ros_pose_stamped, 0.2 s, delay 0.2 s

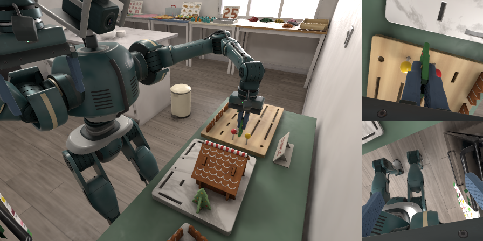R 269 -239 393, 0 0 -100, 0 -100 0, 110. L 468 278 127, 0 0 -100, -98 -17 0, 7. Base. Camera 700 -355 573, -54 64 -55, 77 64 -1
right_pose: {position: {x: 0.2695, y: -0.2393, z: 0.3930}, orientation: {x: -1.000, y: 0.000, z: -0.001, w: 0.000}}
right_gripper: {position: 0.1100}
left_pose: {position: {x: 0.4676, y: 0.2782, z: 0.1267}, orientation: {x: -0.766, y: 0.643, z: 0.000, w: 0.003}}
left_gripper: {position: 0.0066}
base: {forward: 0.0000, left: 0.0000, turn_left: 0.000}

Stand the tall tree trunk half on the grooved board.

right_pose: {position: {x: 0.2696, y: -0.2394, z: 0.3927}, orientation: {x: -1.000, y: 0.000, z: 0.000, w: 0.001}}
left_pose: {position: {x: 0.4642, y: 0.2069, z: 0.0912}, orientation: {x: -0.769, y: 0.639, z: -0.001, w: -0.001}}
left_gripper: {position: 0.0000}
